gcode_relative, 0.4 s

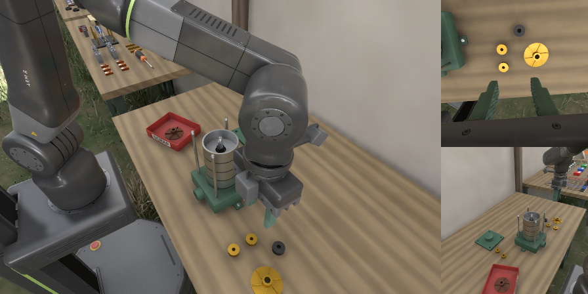R 377 -395 209, 0 0 -100, 1 -100 0, 43. Camera 206 -574 604, 34 63 -70, 86 -51 -4

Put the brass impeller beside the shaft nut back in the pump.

G91 G1 X-9.8 Y-50.2 Z-70.1
